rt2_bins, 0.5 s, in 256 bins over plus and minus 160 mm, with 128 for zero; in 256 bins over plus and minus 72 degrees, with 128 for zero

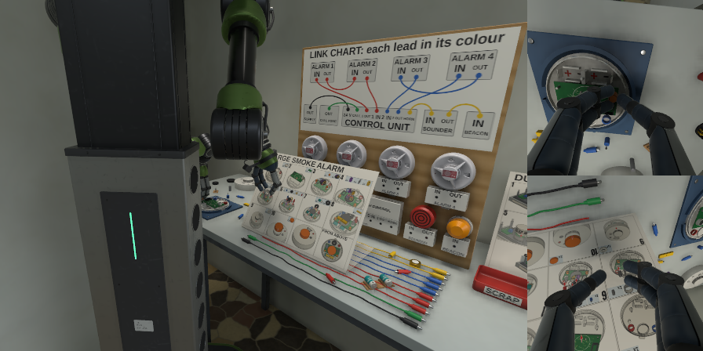R 201 -281 164, 32 -6 -95, 67 72 18, 23, tips 0 -21 145, 12 20 146, -12 20 146. L 427 11 50, -1 -4 -100, 65 76 -4, 3, tips 0 11 146, 12 -10 147, -12 -9 147. Base. Camera -735 -308 474, 96 4 -27, 5 -100 1

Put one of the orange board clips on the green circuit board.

0 128 128 128 128 128 128 207 128 128 128 128 128 128 128 128 128 130 126 123 127 130 128 255 128 128 128 128 128 128 128 128 128 128 128 128
